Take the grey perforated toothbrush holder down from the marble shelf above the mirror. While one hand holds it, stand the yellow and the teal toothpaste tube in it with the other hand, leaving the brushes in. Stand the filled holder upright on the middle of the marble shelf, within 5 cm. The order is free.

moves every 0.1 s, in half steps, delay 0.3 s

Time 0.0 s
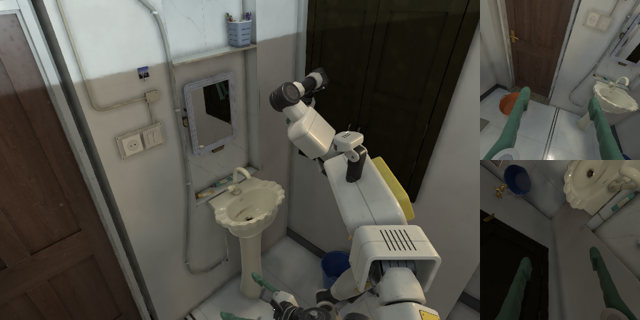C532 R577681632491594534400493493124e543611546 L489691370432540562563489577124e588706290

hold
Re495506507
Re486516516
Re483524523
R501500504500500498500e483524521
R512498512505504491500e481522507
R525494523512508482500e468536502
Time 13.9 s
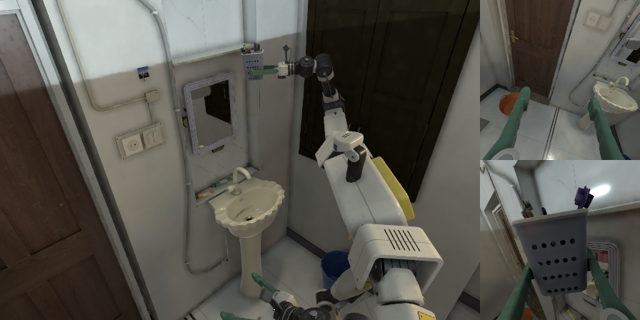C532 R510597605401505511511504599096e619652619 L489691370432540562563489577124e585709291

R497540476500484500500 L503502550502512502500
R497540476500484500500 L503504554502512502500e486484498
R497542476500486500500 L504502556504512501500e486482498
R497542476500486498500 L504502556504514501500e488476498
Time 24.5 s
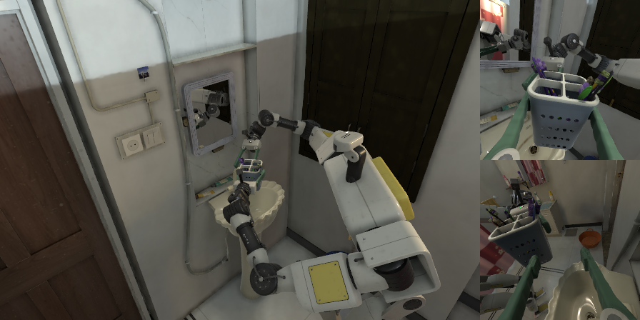C532 R494713568467546417411515544088e592692623 L504705545524509597597496476105e513721404

R480504505515506492500e471472498 L496514501
R480506505515506492493e473470498 L496516501
R481506507515506490500e475464495 L494514501500498500500
R481506509515506490500e477464493 L496514503
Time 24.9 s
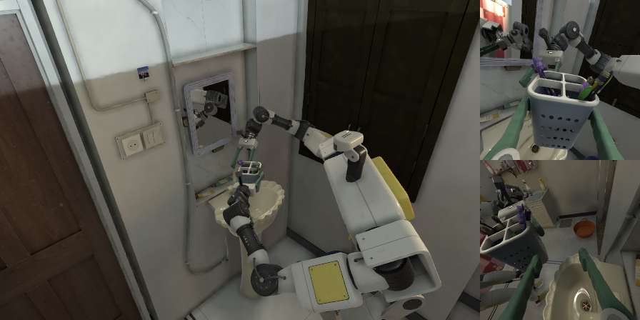C532 R488715570467558426415517550081e583690621 L503708546523509597597496477105e514722404

R481506507515506492500e475462495 L496514503500498500500
R479504507515506492493e477462491 L496514501
R477506507515508490500e474458489 L494516501498498500500
R475508510518508487500e467452482 L492518501
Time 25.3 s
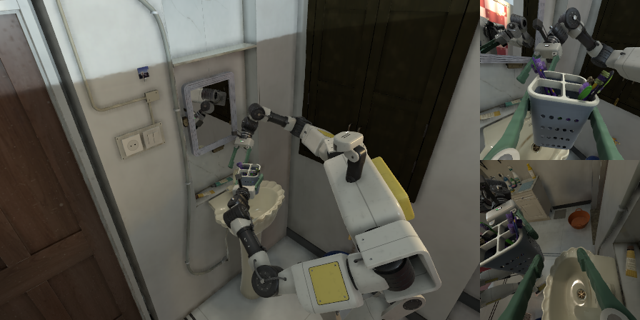C532 R484716571469568434419517556074e577683620 L502712546522509597598496478105e515724404

R473508510520508487493e463446479 L492520503500498500500
R467508511524510485500e454436474 L492524503500496500500
R461510513528510484492e440430458 L492528503500496500500
R459510514530512482500e434428449 L490530503500496500500
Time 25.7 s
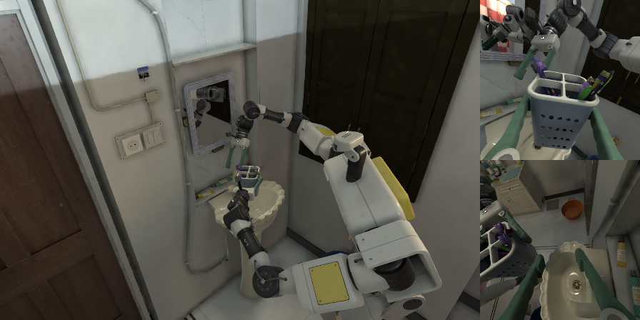C532 R480718573471576442422517561067e571674617 L501715547521510597598496479105e515725404

R459512514530512482494e431430439 L488530504
R458514516528512484500e430440433 L490530503500496500500
R456518516526512486496e434450430 L490528503
R454528514525512492500e443470439 L490532503498496500500
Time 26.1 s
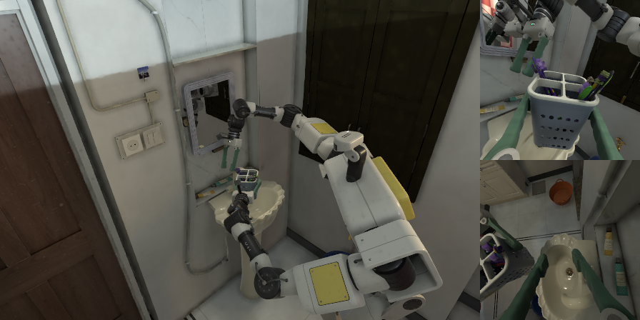C532 R471720576479590462430513570052e559659609 L499722548518509598598496482105e517728404

R450536515522510499497e455482450 L490530503
R446548518519508505500e465498464 L492532503500496500500
R442554518516506512500 L493530505500496500500
R440566516510504517500 L491530505
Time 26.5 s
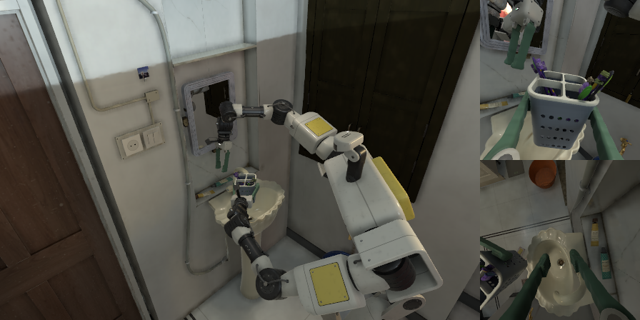C532 R461723580486597482437505578043e545648595 L497728548516510598599496484105e518730405

R434574517507504523500 L491528505498498500500
R432580518508504527500 L491530505498496500500
R433582515506502527500 L490532503500496500500
R437580515506502525500 L490530503500496500500
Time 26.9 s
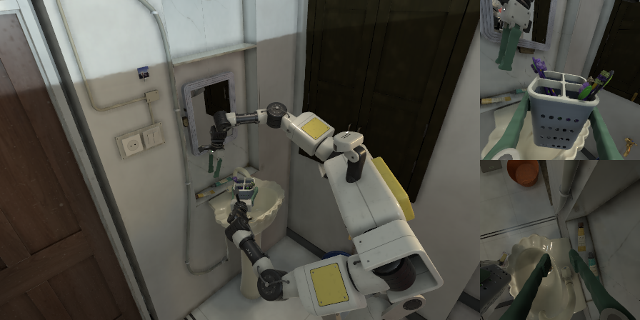C532 R449734584479598494441492581040e538651589 L494735549514510599599496487105e520732406

R439580514505502522500 L490528503
R445580514504502514500e471550482 L492524503500498500500
R453580511505504505500 L492524501
R463566507 L494518501500498500500
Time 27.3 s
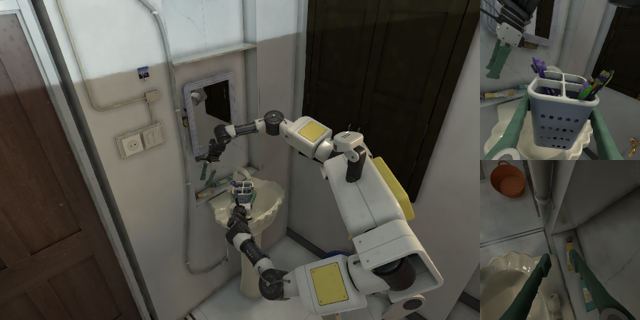C532 R434751588462592500446477581040e536663592 L492742550511511599599496489105e521734407

R474552504502502502500 L496512501
R488530504
R498512500 L500502502
L500500500
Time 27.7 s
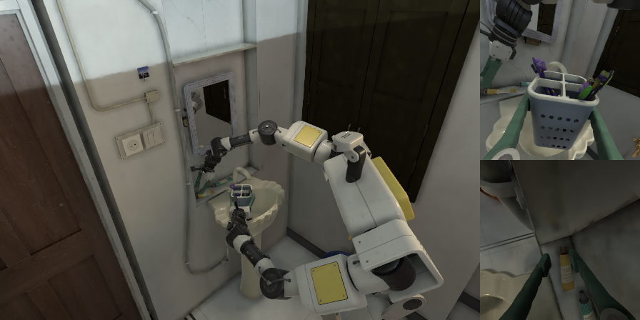C532 R424767591457590504449472581040e528673585 L491747551510511599599496491105e522735408

hold
hold
hold
R497508505
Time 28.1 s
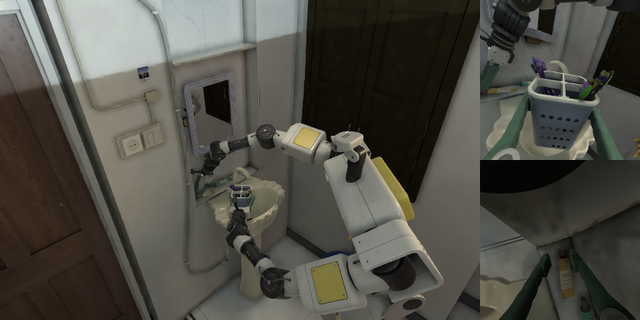C532 R422770592456590505450471581040e527676583 L490748551510511599599496491105e522735408

R491518507
R485526506
R481528507502502502500
R485528506
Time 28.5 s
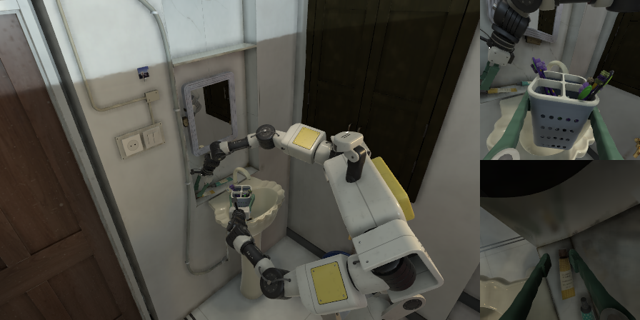C532 R421771592456590505450471581040e526677582 L490748551510511599599496491105e522735408

R487524506
R488522502500500500500
R490522499
R492516501
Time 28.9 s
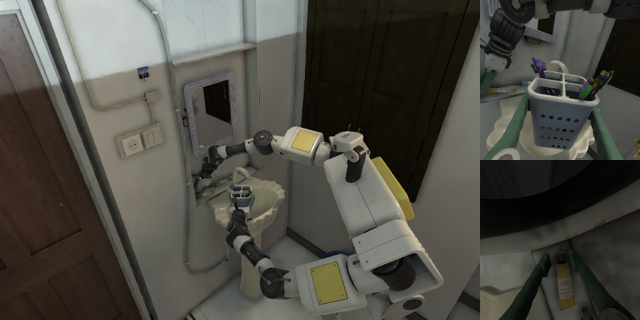C532 R418777593456590506450471582040e523683577 L490748551510511599599496491105e522735408

R494512501
hold
hold
hold
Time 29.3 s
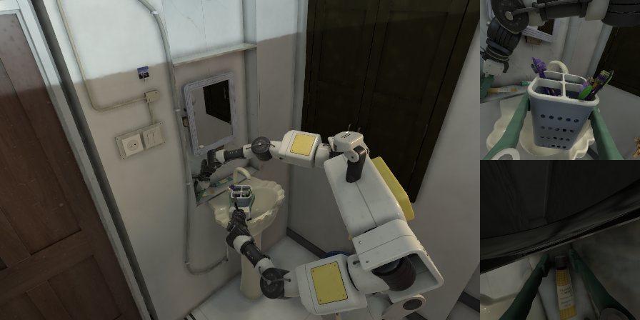C532 R416781594457590505450471582040e520689571 L490748551510511599599496491105e522735408

R496506501500500502476
hold
hold
R496506503
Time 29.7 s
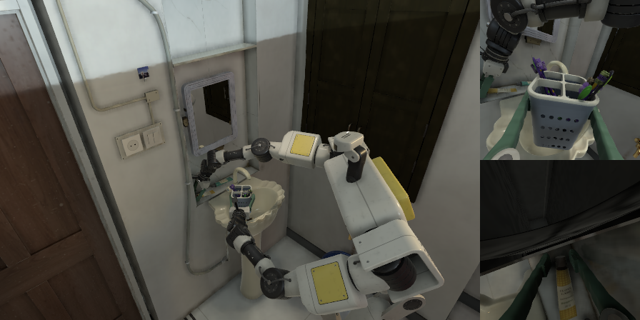C532 R416781594457590505450471582040e520689570 L491748551510511599600496491105e522735408

hold
hold
hold
R500500500500500500490
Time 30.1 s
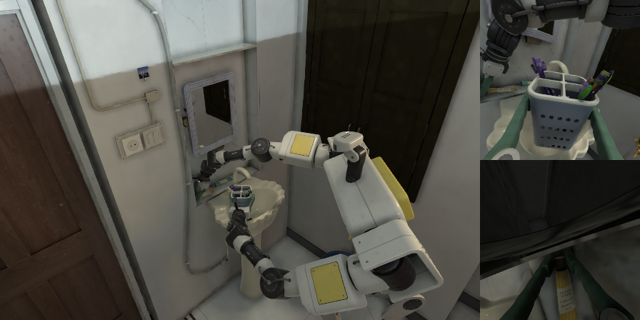C532 R415782594456590505450471582023e520689571 L490748551510511599599496491105e522735408

hold
hold
hold
hold
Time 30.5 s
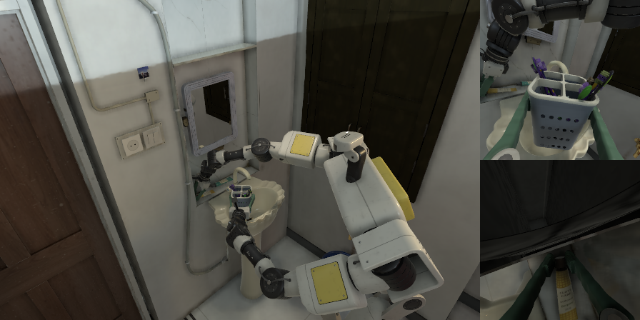C532 R415782594456590505450471582023e520689571 L490748551510511599599496491105e522735408

R506486499
R512468498
R518446498
R525436492498500500500
R531426490495500505500e543434565
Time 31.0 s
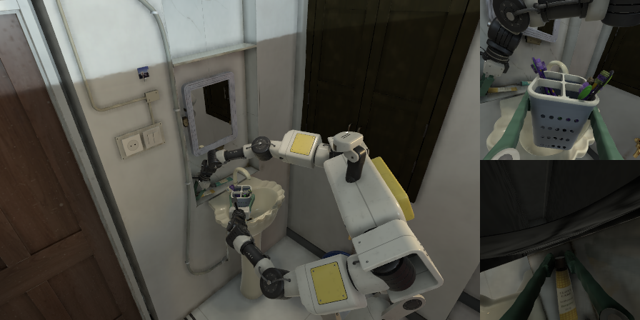C532 R416780594456589506450470582023e521688572 L490748551510511599599496491105e522735408

R537424487491498509500
R542420484486496514500
R548418483480494519500
R552412481477494523500
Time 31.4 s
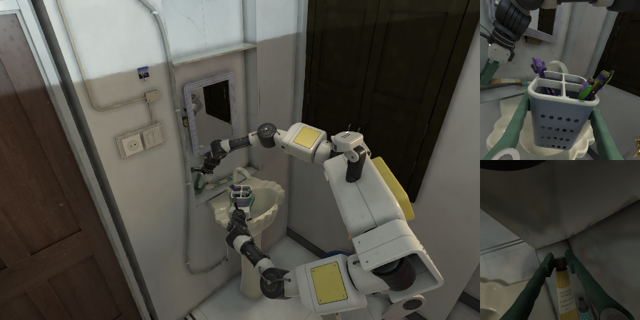C532 R422766592453588504452470582023e528676585 L490748551510511599599496491105e522735408

R556410478477494525500
R555408476476494528500e615502573
R557408474476494528500e613508559
R559412474476494528500
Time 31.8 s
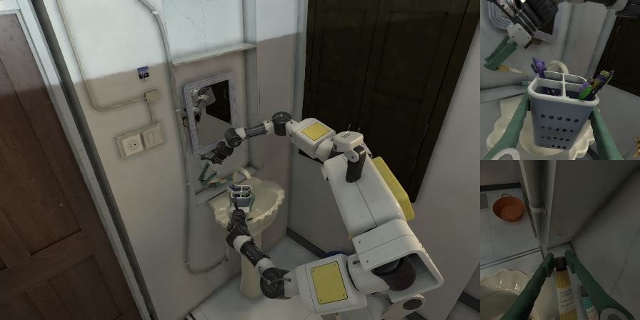C532 R431750588441581493453473584023e549669604 L490748551510511599599496491105e522735408

R561416473476492528500
R563418473476492528500
R567422471475492526500
R570426466475490526500
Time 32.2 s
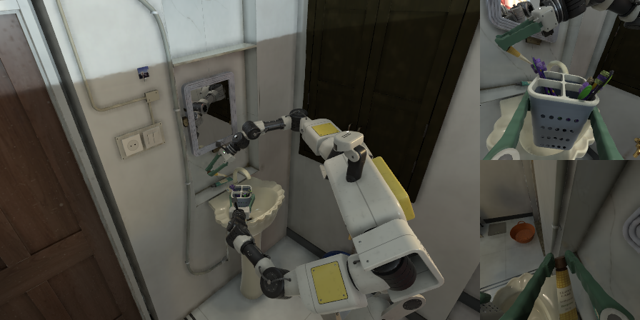C532 R444730583426564479456478587023e573671618 L490748551510511599599496491105e522734408

R572428464476490528500
R575434461474490528500
R579436459474490528500e594538497
R581440457476490528500e592542491
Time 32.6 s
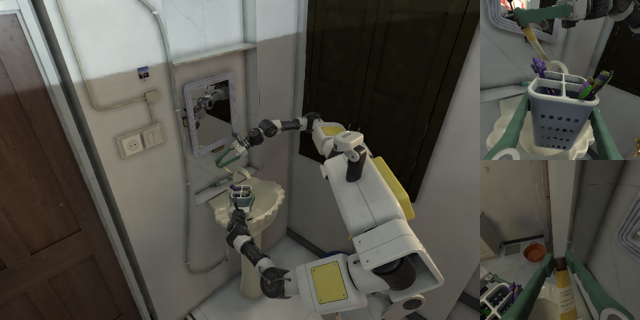C532 R460710575416541463454485588023e596678624 L490748551510511599599496491105e522734408

R583442456475490526500
R583444456473488526500
R583450454475488526500
R567464458479490525500e556530484
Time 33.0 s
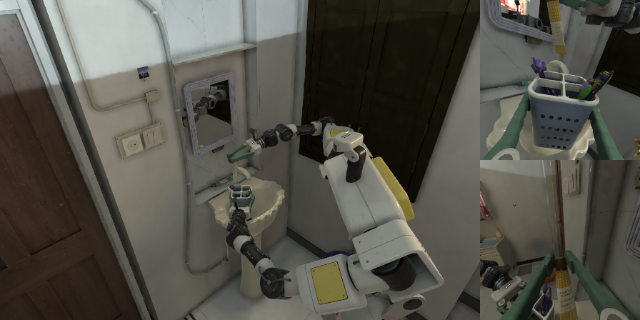C532 R476698567413519454452491587023e617686624 L490748551510511599599496491105e522735408

R548484465481492521500
R520514473484492516500
R497540478491494509500
R486546484495496507500e456478516
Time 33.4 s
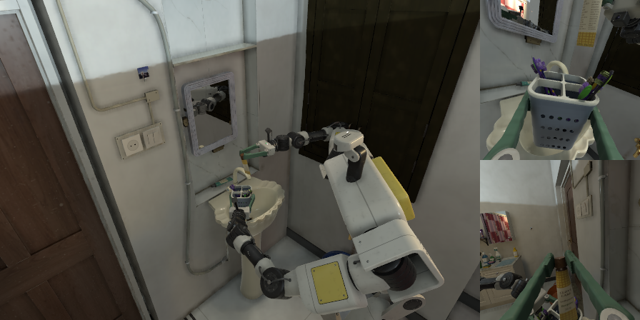C532 R494687556416491446446497584023e633693620 L491748551510511599599496491105e522734408

R486538490497498505500e456470516
R493520495
hold
R500500500
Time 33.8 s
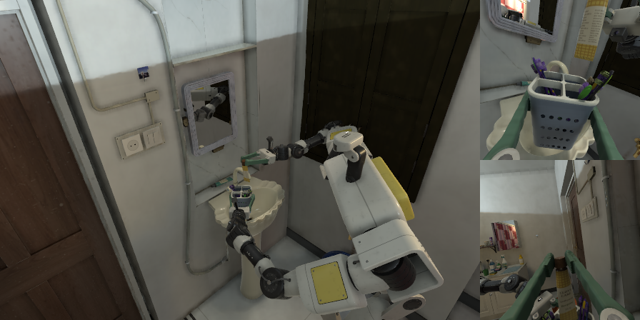C532 R494694552419481444443499582023e628692621 L490748551510511599599496491105e522735408

R500500500
hold
R500508500
R502516500
R502524500500502502500e480488503
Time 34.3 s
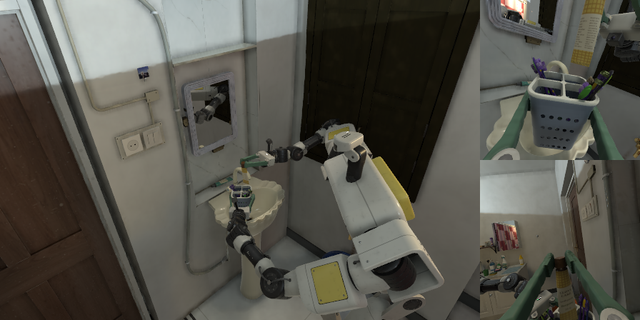C532 R494696551419481444443499582023e625690622 L490748551510511599600496491105e522734408

R500532500e473480508
R500538500e471484506
R502538500e471488506
R502540502e468492504
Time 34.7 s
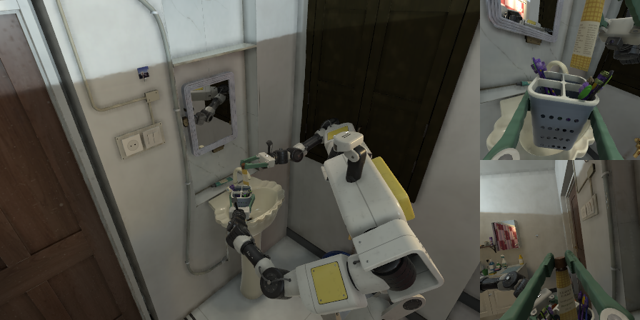C532 R494699551419480445444498583023e623689622 L490748551510511599600496491105e522734408

R502546502498500502500e458498506
R502550502e452504503
R504556501498500502500e448508501
R504560501496500503500e443514498
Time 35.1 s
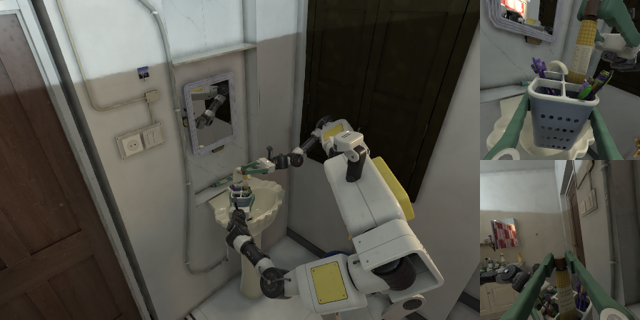C532 R494707552419480445444498583023e617686624 L490748551510511599599496491105e522734408

R504562501496500503500e443524496
R502556502498502502500e455532494
R502546502498502502500
R502534500
